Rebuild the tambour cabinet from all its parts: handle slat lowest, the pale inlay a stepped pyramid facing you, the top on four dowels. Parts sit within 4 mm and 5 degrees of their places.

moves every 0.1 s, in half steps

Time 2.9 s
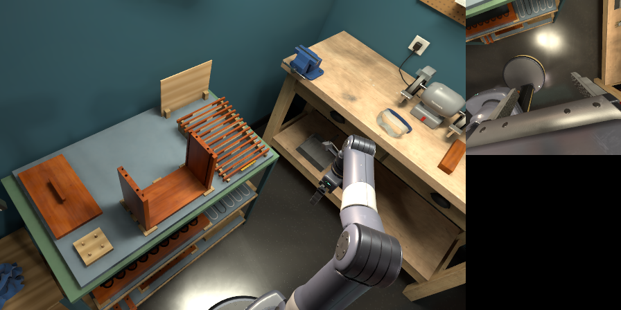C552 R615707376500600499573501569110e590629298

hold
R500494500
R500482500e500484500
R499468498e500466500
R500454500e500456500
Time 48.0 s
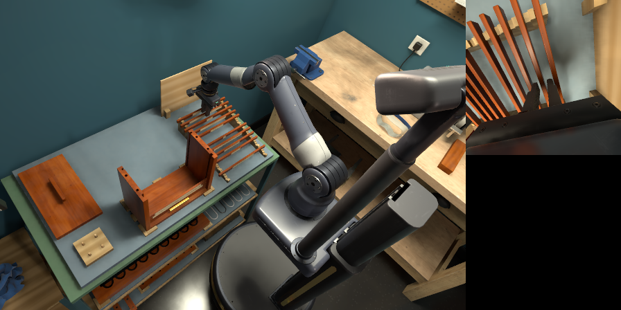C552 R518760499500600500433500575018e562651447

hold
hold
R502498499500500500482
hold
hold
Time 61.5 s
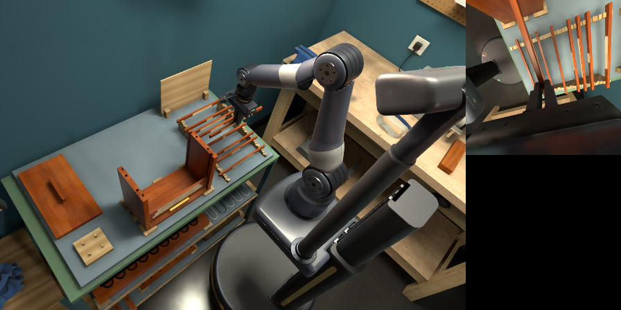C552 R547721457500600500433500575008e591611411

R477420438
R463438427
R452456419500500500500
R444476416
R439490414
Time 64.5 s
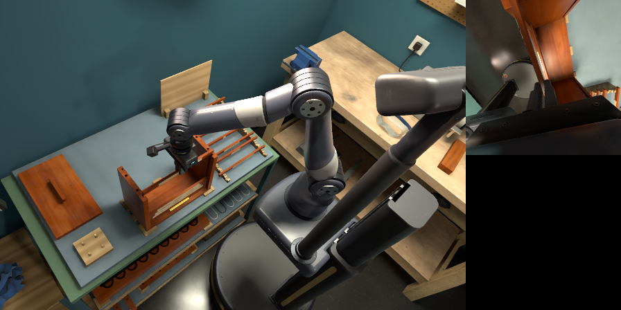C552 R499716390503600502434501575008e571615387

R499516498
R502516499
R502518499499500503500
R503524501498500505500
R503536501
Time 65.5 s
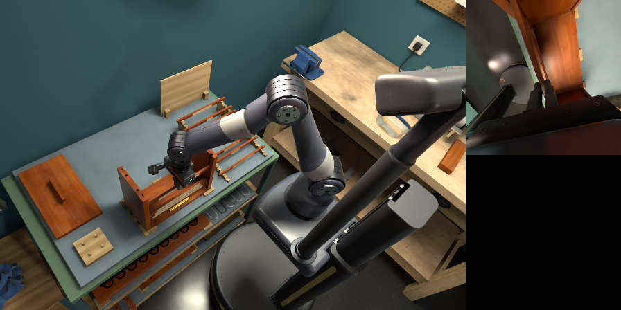C552 R499742390501600500433501575008e559623388

R503572501
R503558501
R503540501
R503526501
R503512501
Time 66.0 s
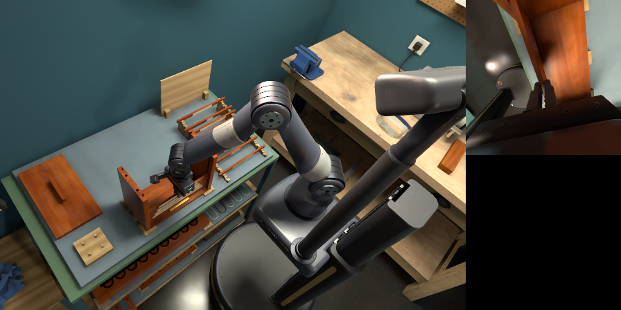C552 R499754390500600500433500575008e551629388

hold
hold
R502500499500500500510
hold
hold
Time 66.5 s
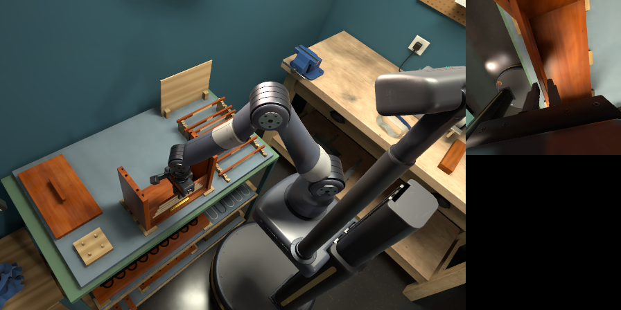C552 R499755390500600500433500575018e550630388

R503496501
R503484501
R503460501
R503434501
R502410504
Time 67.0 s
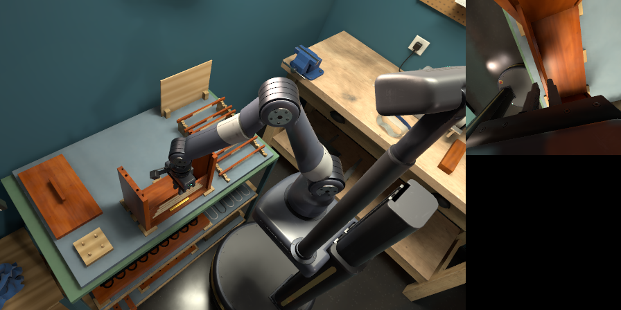C552 R499744390500600500433500575018e555626388

R505396511
R508394521
R509400533
R513410549
R517424567
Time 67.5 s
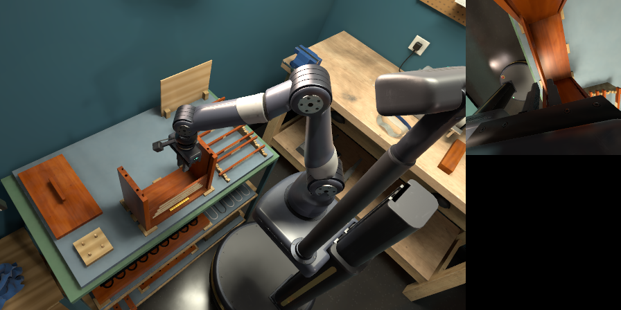C552 R501718399500600500434500575018e571615390

R523444584
R526464596
R527482602
R527494607
R528500604
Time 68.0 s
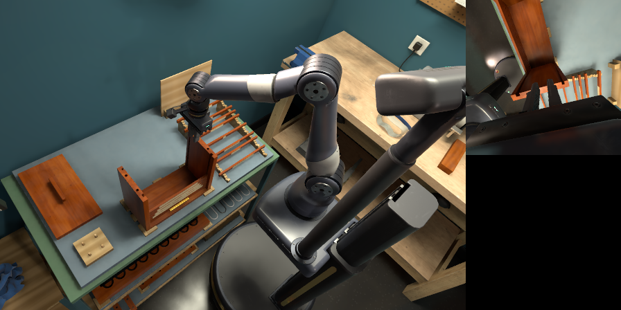C552 R508711425500600499433500575018e577613399

R528500604
R528500604
R528500604
R528500604
R528506604
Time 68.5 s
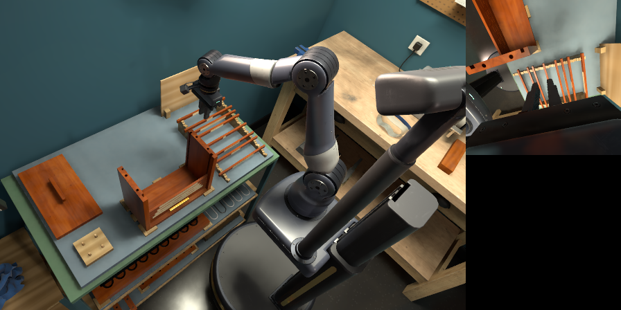C552 R515712453500600499433501575018e577615410

R529514602
R529528597
R529540593
R527556585
R525570575
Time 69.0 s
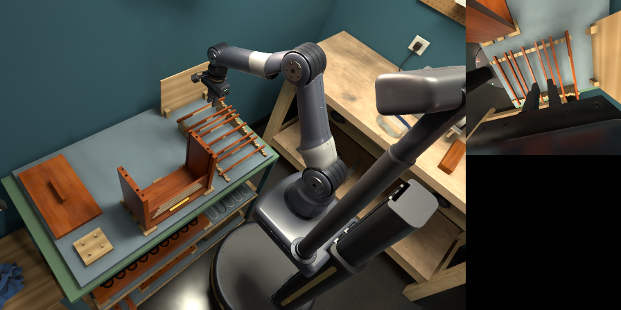C552 R523723478500600499433501575018e574623425

R521582559
R519592544
R515596531
R514598520
R512586512
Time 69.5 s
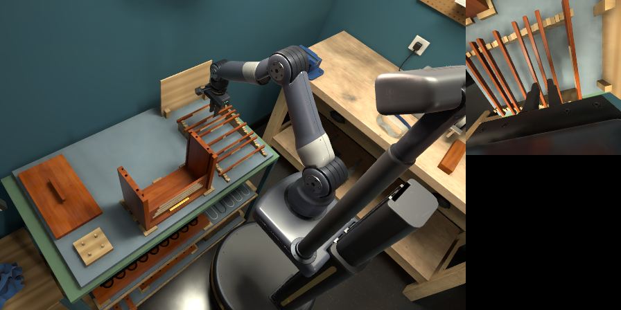C552 R527748488500600499433501575018e569635438

R507564505
R505538502
R504514500
hold
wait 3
R501498497
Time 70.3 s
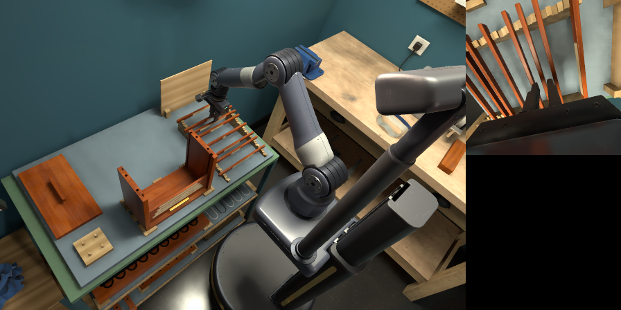C552 R527756489500600500433500575018e567640441

hold
R501498497
hold
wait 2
R502514499
R502530499
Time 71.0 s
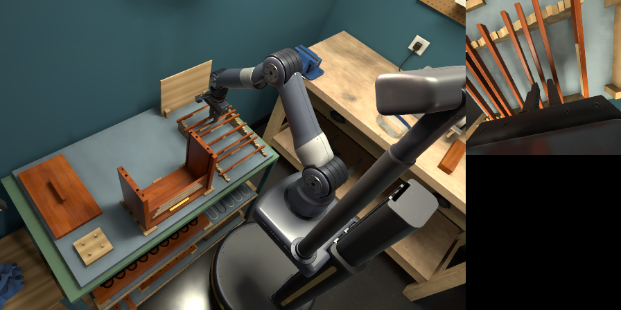C552 R527758488500600500433500575018e566641442

R502534499
R502530499
R502516499
hold
R502498499
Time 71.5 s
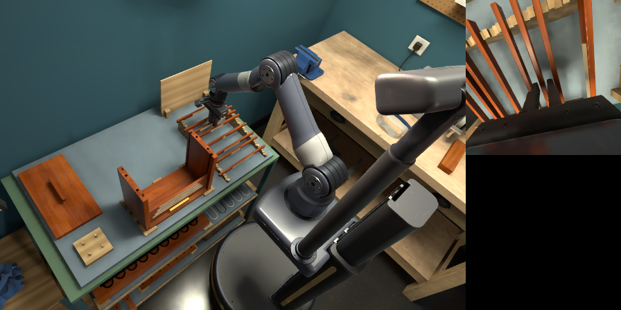C552 R527763489500600500433500575018e565644444

R502498499500500500482
hold
hold
hold
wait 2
R502476499
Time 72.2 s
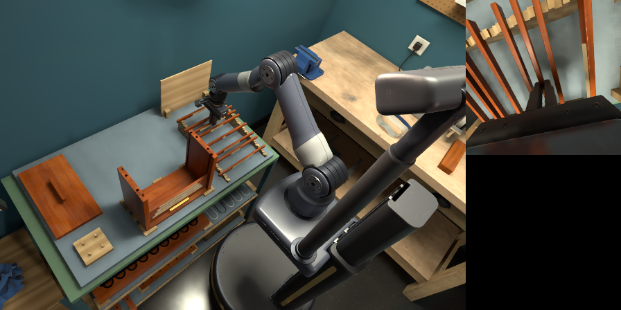C552 R527763489500600500433501575008e565644444

R503452496
R509436487
R516430479
R521418470
R526408461
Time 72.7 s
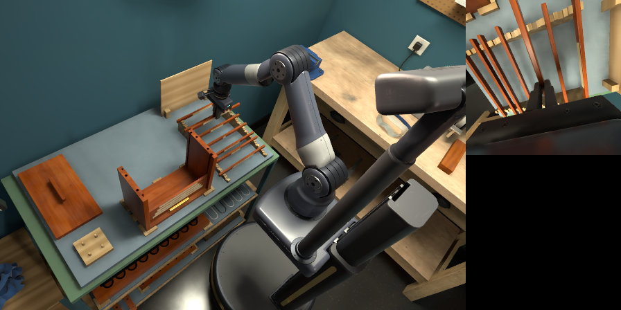C552 R530746484500600500434500575008e571632436

R528402458
R528402456
R521406448
R515410438
R505420427
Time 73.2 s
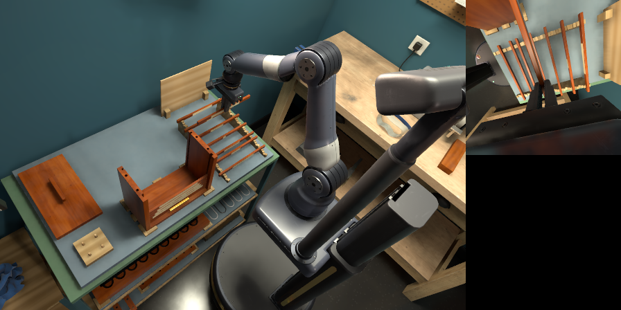C552 R536721471500600500434500575008e583616419

R493432417
R480450408499500498500
R470464401
R461480401
R455492402
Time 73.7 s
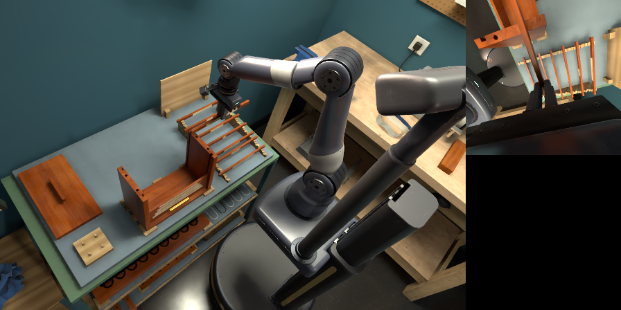C552 R529708446501600501434500575008e589609403

R452500403500500500500
R451504402
R451506402500500500500
R451506402
R449504402
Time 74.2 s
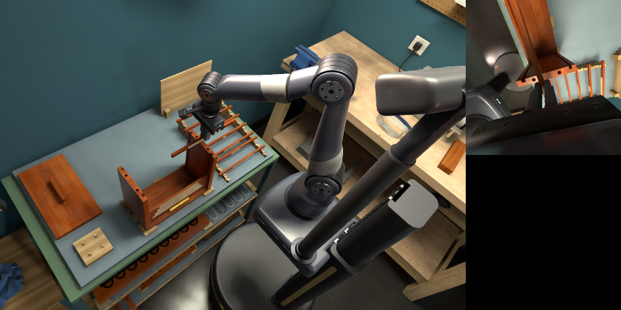C552 R516709420502600502434500575008e584610396

R449504402499500498500
R452506403
R454510409
R463510427
R472512447
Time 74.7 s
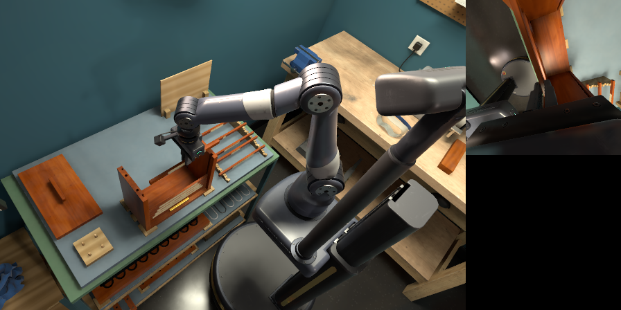C552 R502711396503600502434500575008e575613389

R484516466
R489518477
R494512487
hold
hold
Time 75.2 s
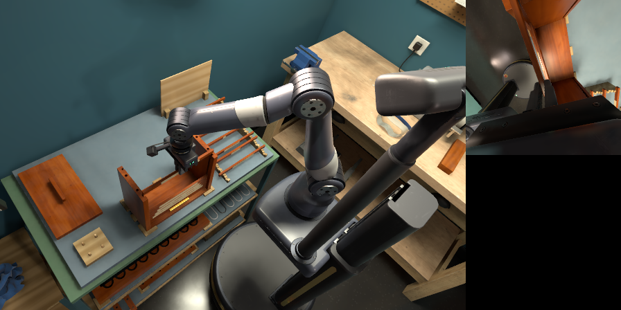C552 R499715390503600502434501575008e571615387

hold
hold
hold
R504500503
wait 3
R502504499
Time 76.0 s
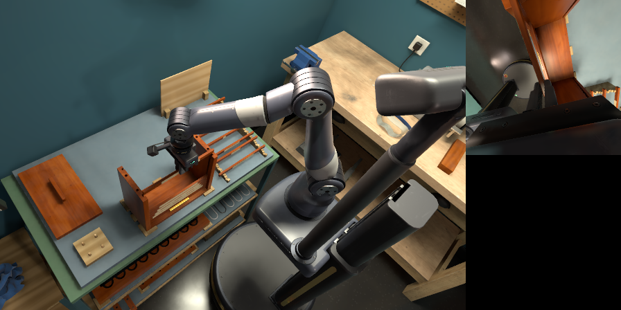C552 R499715390503600501434501575008e571615387

R500512500
R499516498
R499516498
R502518499501500502500
R503526501499500503500
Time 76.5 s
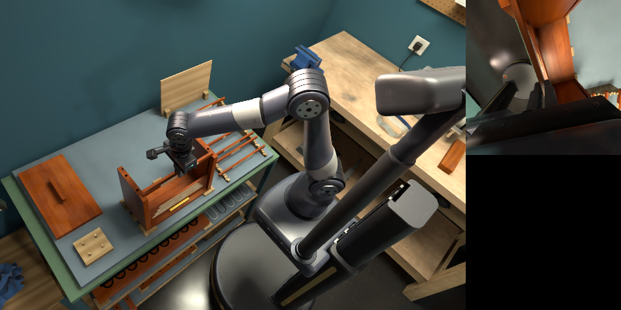C552 R499719390502600502434500575008e569616387

R503542501
R503558501498500501500
R503576501
R504588503499500503500
R503588501
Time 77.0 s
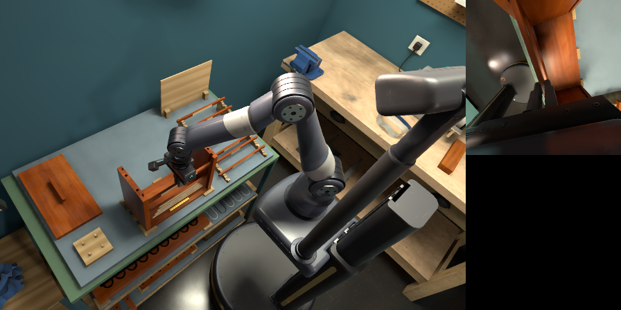C552 R499737390501600501434500575008e560622388

R503578501
R503554501
R503532501
R503514501
hold
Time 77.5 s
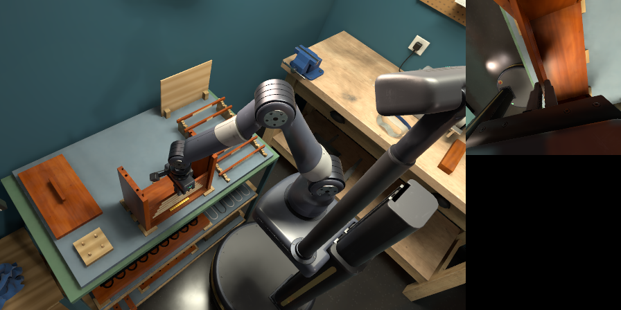C552 R499750390501600500434500575008e553627388

hold
R502498499500500500510
hold
hold
R503500501
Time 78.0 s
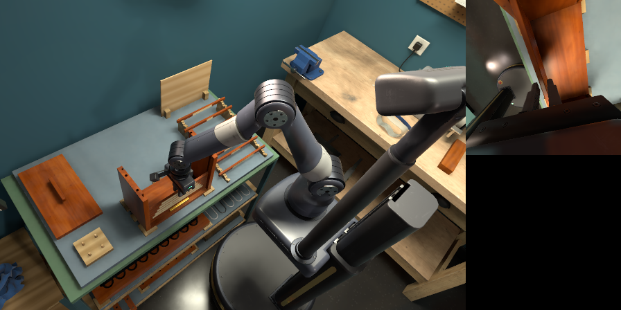C552 R499750390501600501434500575018e553627388

R503486501
R503460501
R504432503
R506410504
R511398510
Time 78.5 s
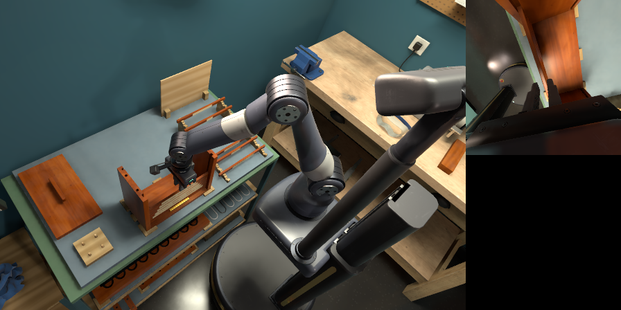C552 R499738390501600501434500575018e561621388

R520396519
R535404532
R550418545
R563438558
R571460566
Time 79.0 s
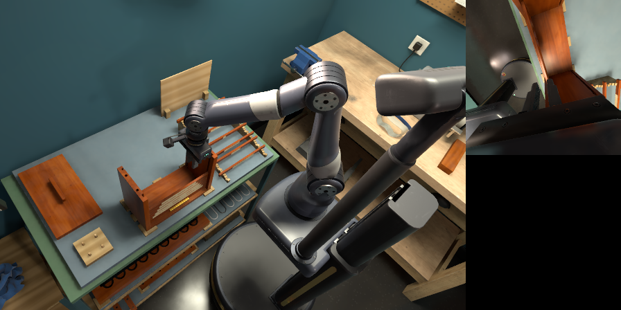C552 R510714400500600500433500575018e580611390

R578480571
R582492574
R580498575
R580500575500500500500
R580506575
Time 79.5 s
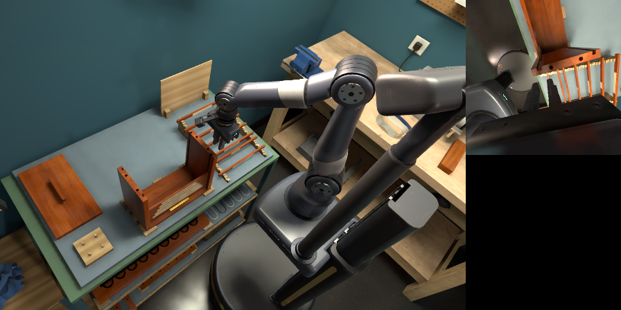C552 R531711419500600500434500575018e596606393

R581512577
R577522574
R575536568
R570552564
R562568559
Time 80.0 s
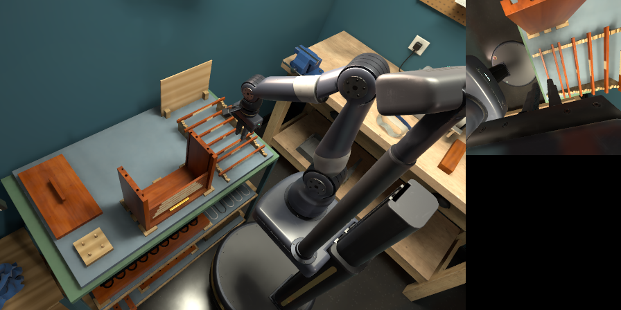C552 R552719437500600499434501575018e601606397

R553582550
R541592540
R532600529
R523606520
R515606513
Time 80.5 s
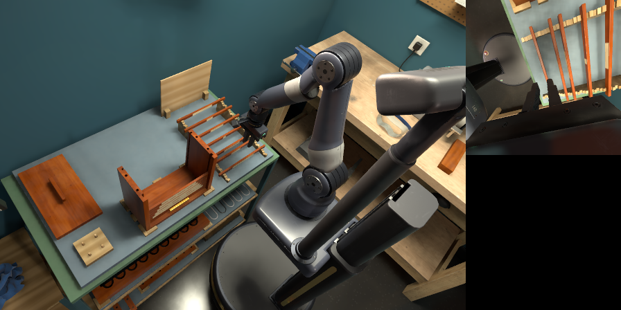C552 R562744447500600499434501575018e589613415

R511606508
R507590505
R506568504
R504540503
R503514501
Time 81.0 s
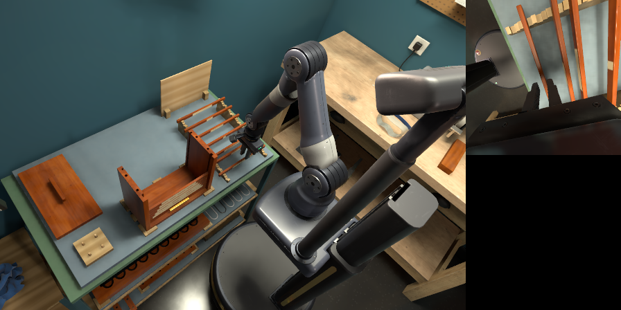C552 R563765448500600499434501575018e577625431

hold
hold
hold
hold
R499500498
hold
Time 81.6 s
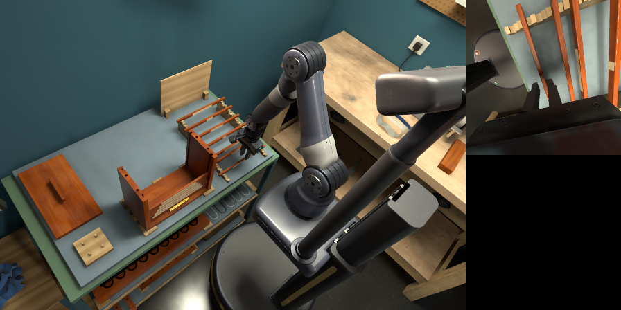C552 R563766448500600500434500575018e577626432

hold
hold
R502514499
R502530499
R500534500
R500530500
